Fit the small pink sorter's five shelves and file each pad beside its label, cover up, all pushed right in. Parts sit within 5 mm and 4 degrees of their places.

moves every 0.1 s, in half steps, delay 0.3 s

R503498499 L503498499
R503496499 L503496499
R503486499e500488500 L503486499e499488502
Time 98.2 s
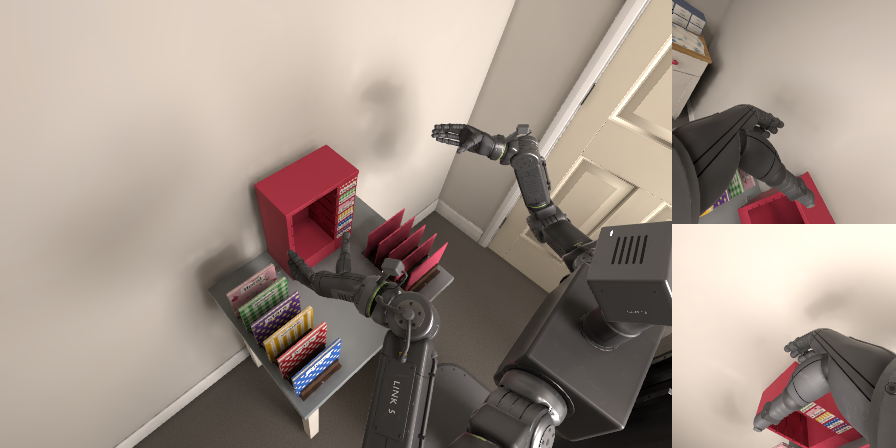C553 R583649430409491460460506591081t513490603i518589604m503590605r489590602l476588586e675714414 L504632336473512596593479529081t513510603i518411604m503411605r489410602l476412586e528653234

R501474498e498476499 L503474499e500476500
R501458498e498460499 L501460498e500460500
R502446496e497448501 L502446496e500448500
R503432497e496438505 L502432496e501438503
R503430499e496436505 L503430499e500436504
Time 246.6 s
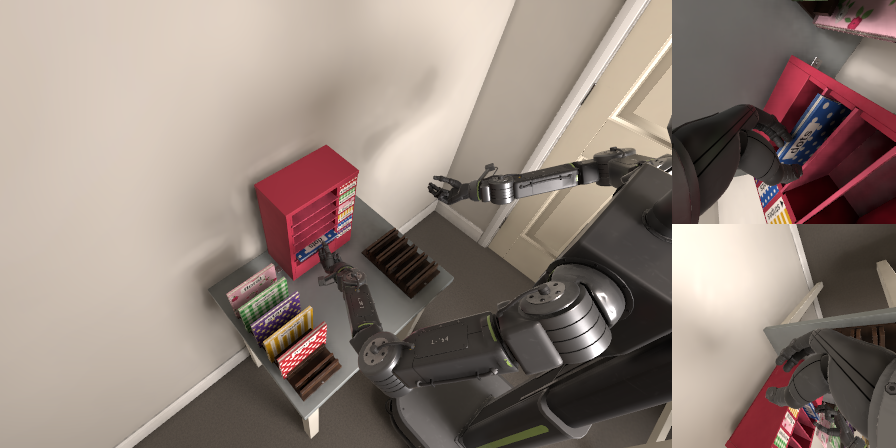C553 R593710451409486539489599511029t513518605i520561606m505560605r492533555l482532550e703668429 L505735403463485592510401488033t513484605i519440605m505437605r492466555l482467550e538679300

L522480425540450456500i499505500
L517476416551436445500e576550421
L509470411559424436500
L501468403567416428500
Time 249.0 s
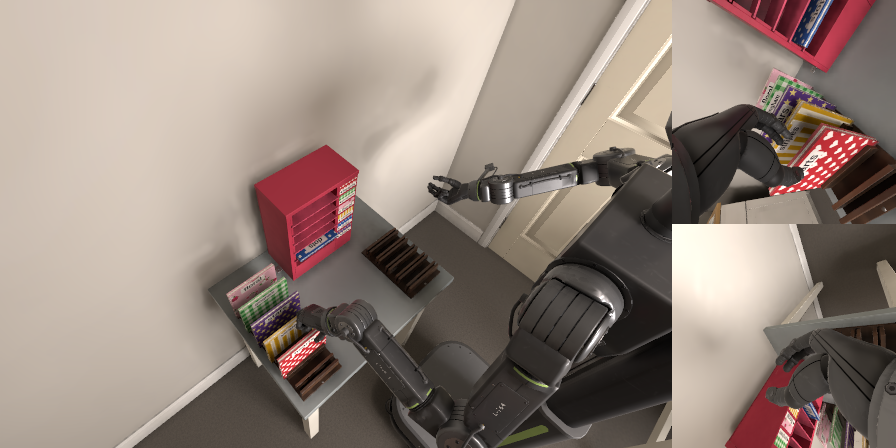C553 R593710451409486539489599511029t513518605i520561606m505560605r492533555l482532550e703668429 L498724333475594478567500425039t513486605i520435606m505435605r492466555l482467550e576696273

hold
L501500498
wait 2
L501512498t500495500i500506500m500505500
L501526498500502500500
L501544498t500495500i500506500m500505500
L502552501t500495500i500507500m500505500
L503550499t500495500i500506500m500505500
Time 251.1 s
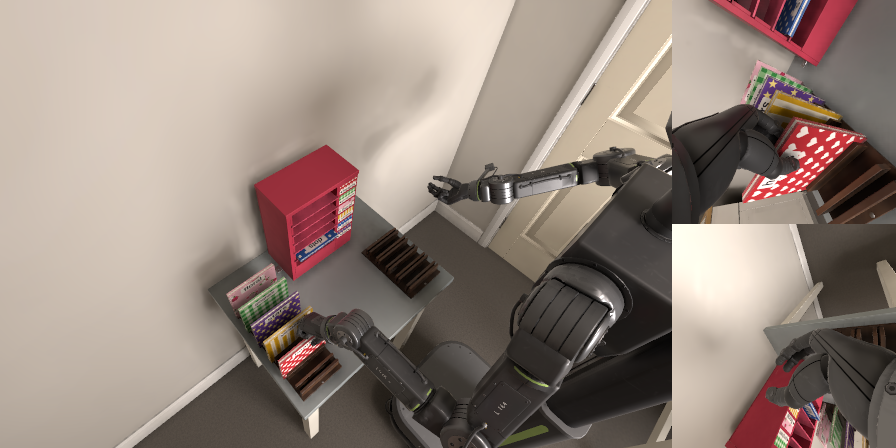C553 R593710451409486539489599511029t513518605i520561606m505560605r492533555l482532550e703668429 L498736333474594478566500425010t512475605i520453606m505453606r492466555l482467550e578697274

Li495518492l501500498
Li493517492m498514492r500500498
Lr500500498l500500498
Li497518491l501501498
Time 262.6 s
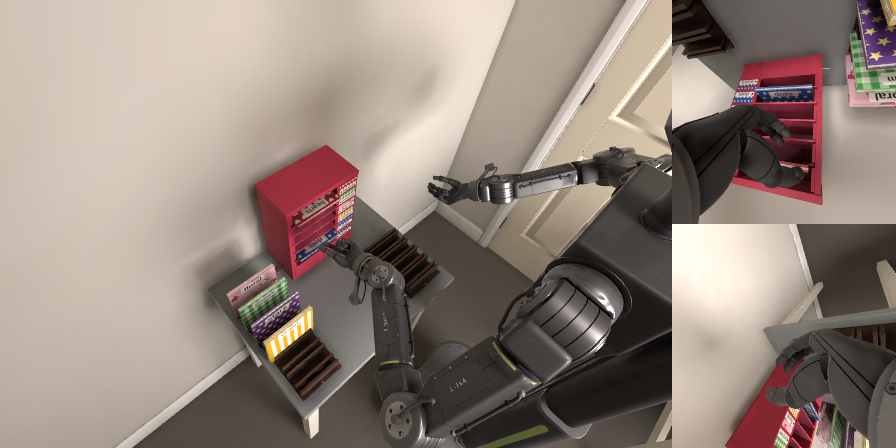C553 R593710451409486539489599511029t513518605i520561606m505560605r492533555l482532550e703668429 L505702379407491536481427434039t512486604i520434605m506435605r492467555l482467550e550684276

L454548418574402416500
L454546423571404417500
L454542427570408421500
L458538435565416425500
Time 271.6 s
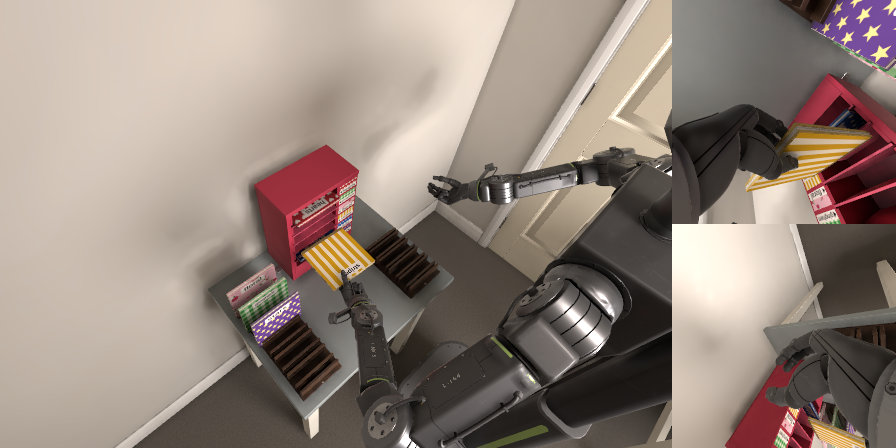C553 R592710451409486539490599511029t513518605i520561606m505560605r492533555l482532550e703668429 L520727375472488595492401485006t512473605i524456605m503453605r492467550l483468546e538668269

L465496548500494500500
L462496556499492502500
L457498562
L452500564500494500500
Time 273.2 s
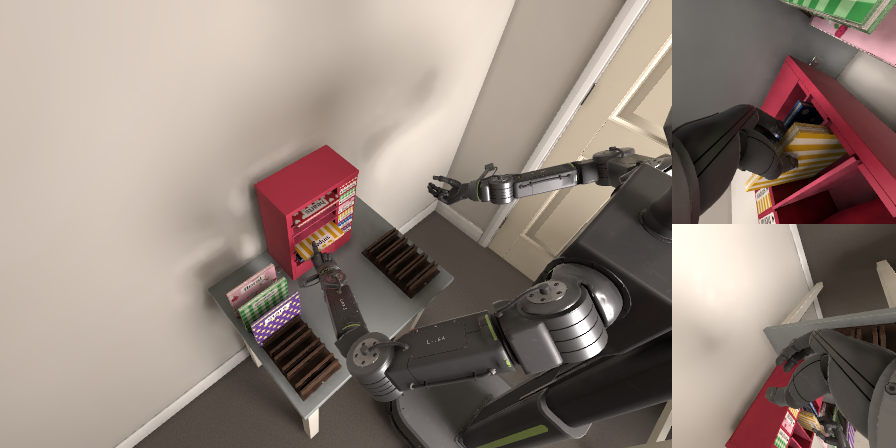C553 R593710451409486539490599511029t513518605i520561606m505560605r492533555l482532550e703668429 L499730400468488594493401485006t512473605i524456605m503453605r492467550l483468546e533672297

Lt500501500i500499500m500499500l501500500
Lt500501500i501499500l501500500
Lt500501500i501498500m500498500
Lt500502500i501498500m499498500
L509498495499500502500t500505500i501493500m499494500r500500501l500500501
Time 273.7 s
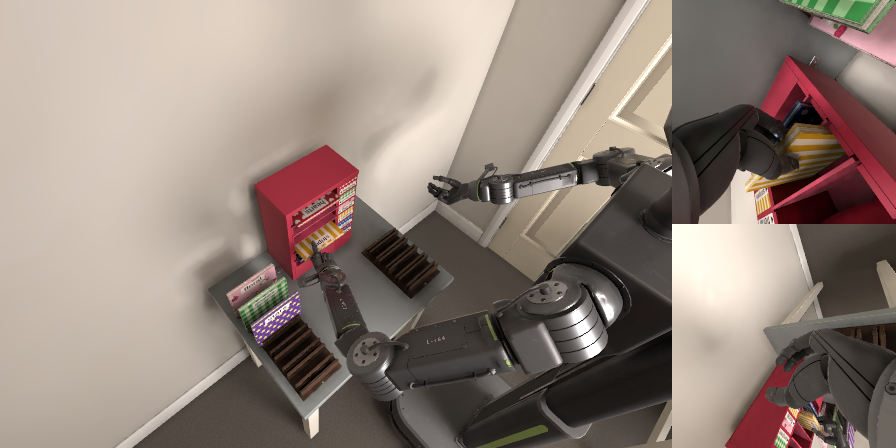C553 R593710451409486539490599511029t513518605i520561606m505560605r492533555l482532550e703668429 L499730400468488594493401485009t512476605i524455605m503452605r492467550l483468546e533672297

L520500489500498506500t501508499i499486499m500487499r500500503
L539500479497496512500t501505499i497488500m502490500l500499503
L556498475498494516500r499500503
L562488476496492520500i497498500r499500503l500500502
L560480481498490521500t500499500i498499500m501500500
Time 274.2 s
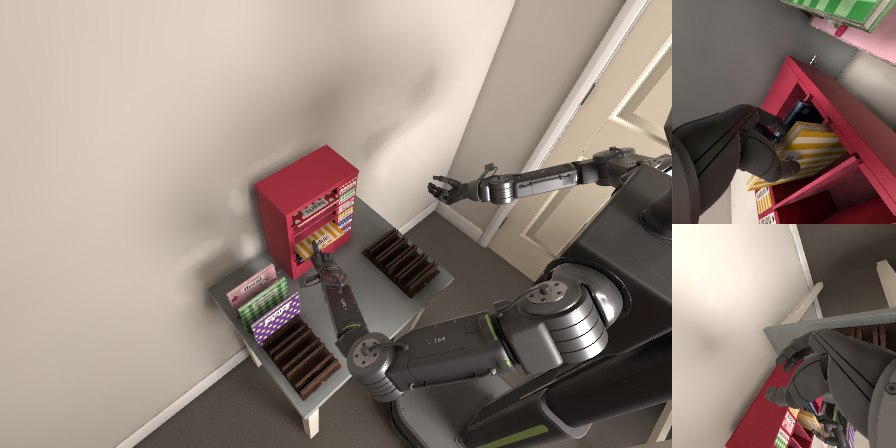C553 R593710451409486539489599511029t513518605i520561606m505560605r492533555l482532550e703668429 L499730400468488594494401485021t512480605i525448605m503446605r492467551l483468546e533672296

L545470490499492519500l500500501
L527466498498494514500
L507470509
L492480520
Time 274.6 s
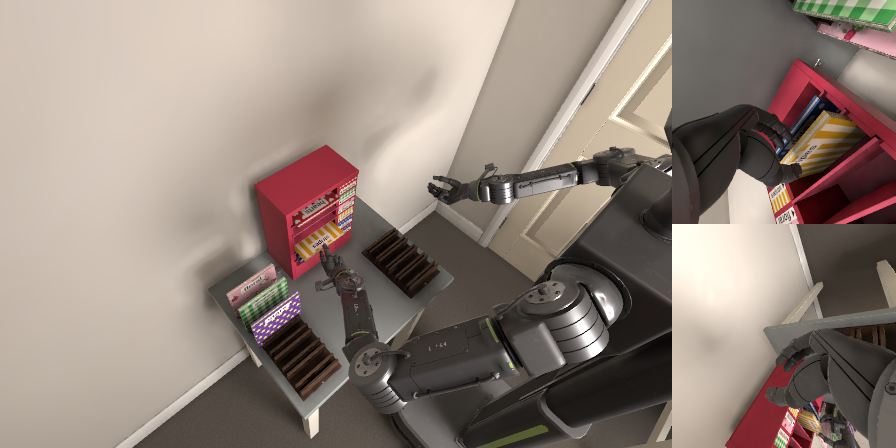C553 R593710451409486539489599511029t513518605i520561606m505560605r492533555l482532550e703668429 L508729397465486593504401487030t513482604i521440605m505440605r492467555l482468549e534672292

L477488529
L473494534i499500500
L472496532
L479496524
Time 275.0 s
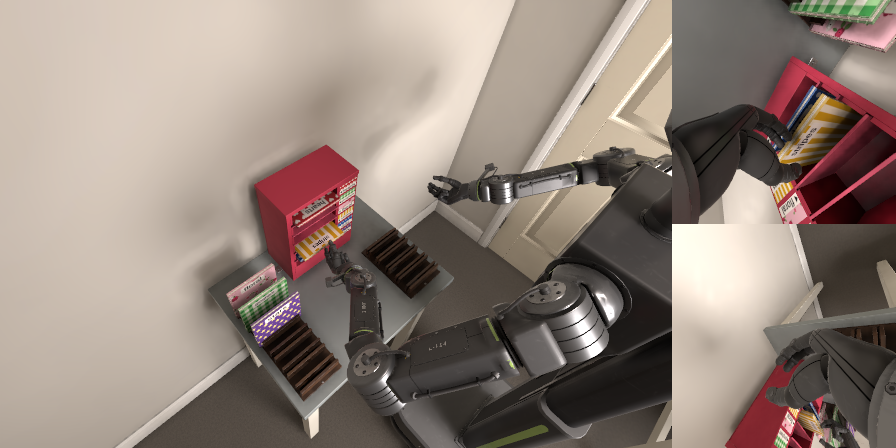C553 R593710451409486539489599511029t513518605i520561606m505560605r492533555l482532550e703668429 L510725398464485592511401488029t513482604i520440605m505440605r491467555l482468550e532671292

L487498516
L492498508i500500501
hold
Li501499501
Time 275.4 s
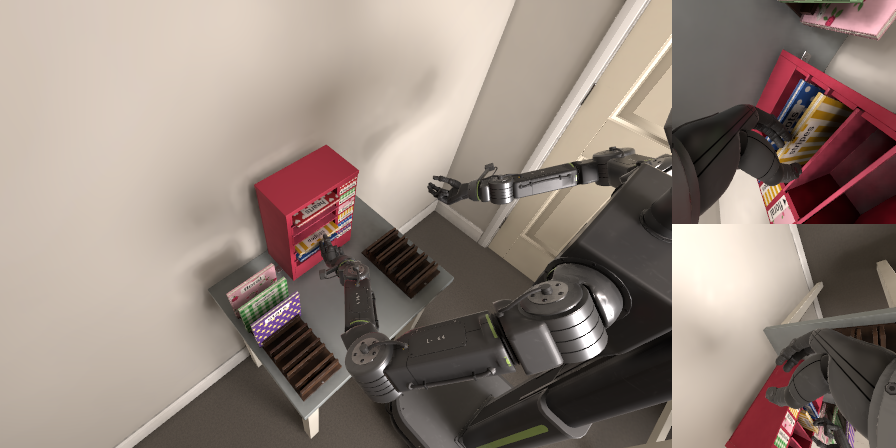C553 R592710451409486539489599511029t513518605i520561606m505560605r492533555l482532550e703668429 L506724403464485592511401488029t513481604i520440605m505440605r491467555l482468550e532671297

hold
hold
L505496493t500505500i502492501m500495500
L514496482503498499500i502490501
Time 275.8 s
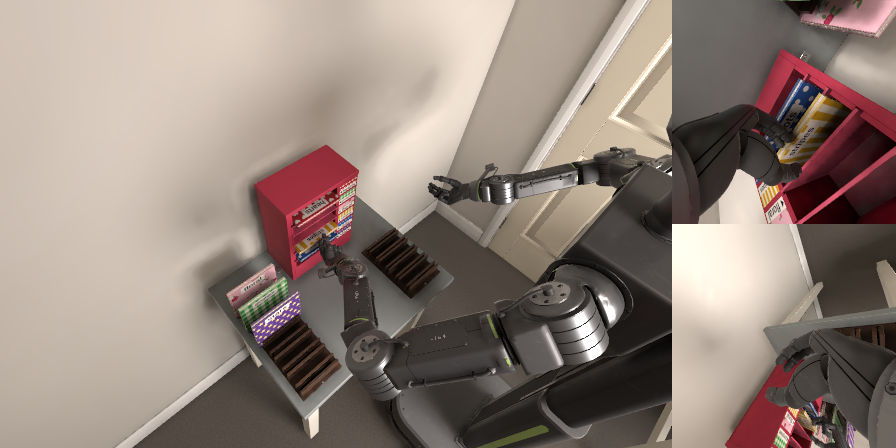C553 R593710451409486539489599511029t513518605i520561606m505560605r492533555l482532550e703668429 L505724403464485592510401488028t513481604i519442605m505440605r491467555l482468550e532670298

L519496469509490493500i502490500
L520498456516480483500i500496500
L515496448528464468500i499501499
L507496442540450456500i499503500
L495494438551436445500
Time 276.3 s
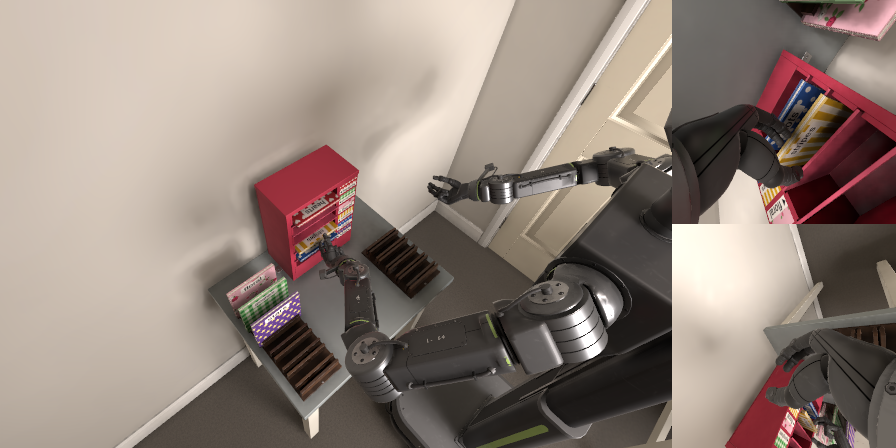C553 R592710451409486539490599511029t513518605i520561606m505560605r492533555l482532550e703668429 L507724402463485591510401487039t513486604i521433606m505435605r491467555l482468550e532671296

L487494436559426436500
L477492436565418427500
L468490435569412422500
L458488433573406418500
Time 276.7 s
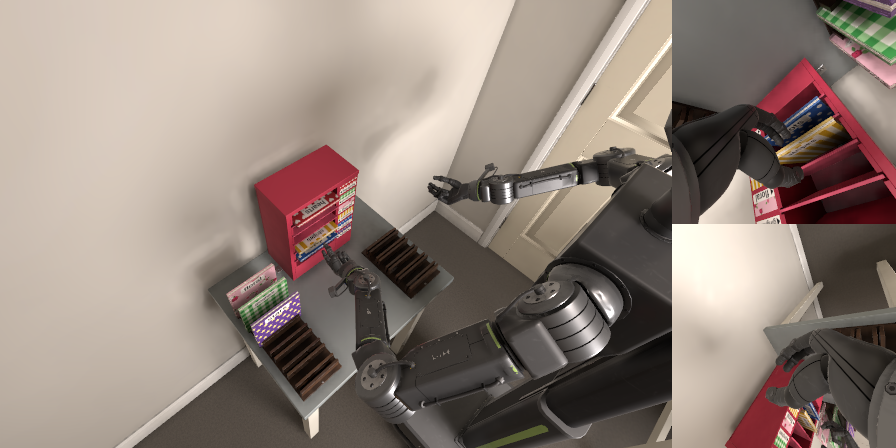C553 R593710451409486539489599511029t513518605i520561606m505560605r492533555l482532550e703668429 L507724393440480577494405471039t513486604i520435605m505435605r491467555l482468550e538677288

L454486433574404416500
L448486433576402417500
L443486433574402416500
L440488436574402416500
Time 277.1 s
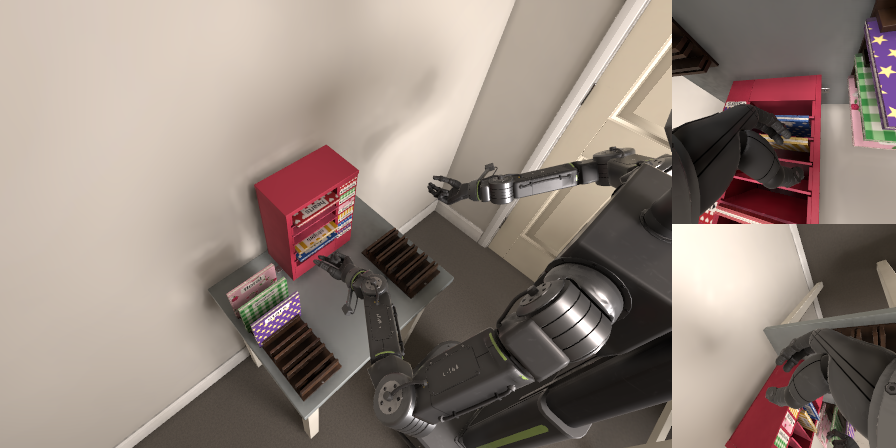C553 R593710451409486539489599511029t513518605i520561606m505560605r492533555l482532550e703668429 L502723382407491535482427434039t513486604i520435606m505435605r491467555l482468550e547684283

L437490437574404416500
L438492440573406418500
L439494443570410421500
L443498448565418427500
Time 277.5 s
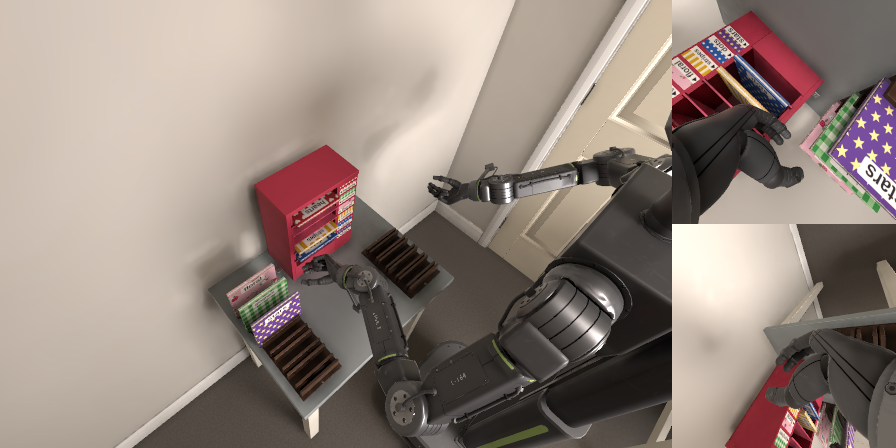C553 R593710451409486539489599511029t513518605i520561606m505560605r492533555l482532550e703668429 L493722370406531488500466406039t513486604i520435606m505435605r491467555l482468550e553689283

L449502455557426435500
L458504461548438446500
L467506469537450457500
L481504479525468471500
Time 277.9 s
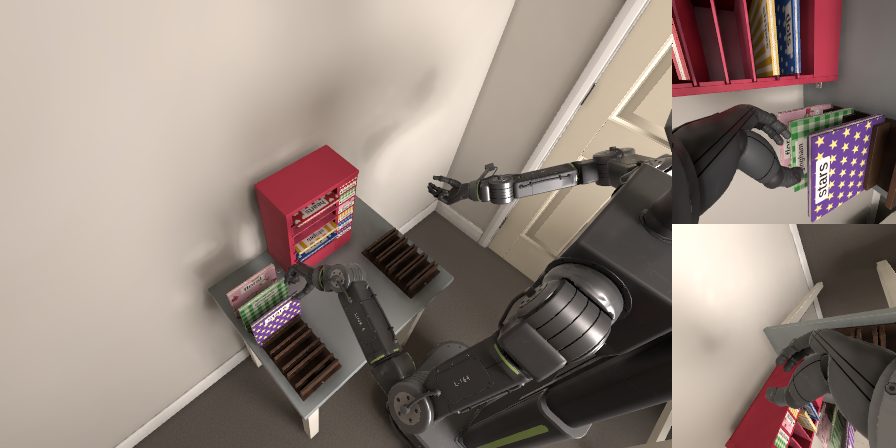C553 R593710451409486539489599511029t513518605i520561606m505560605r492533555l482532550e703668429 L484723360441575470539494408039t513486604i520435606m505435605r491467555l482468550e554691287

hold
hold
hold
hold
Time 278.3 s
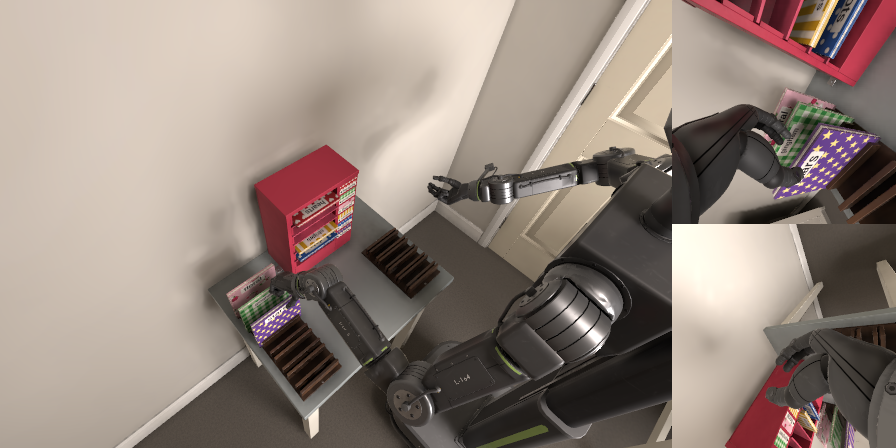C553 R592710451409486539490599511029t513518605i520561606m505560605r492533555l482532550e703668429 L479724355472593476564500423039t513486604i520435606m505435605r491467555l482468550e554691290

L501512498499500502500t500498500i500503500m500503500
L501526498t500496500i500506500m500505500
L502542496t500496500
L502550496t500496500i500506500m500505500
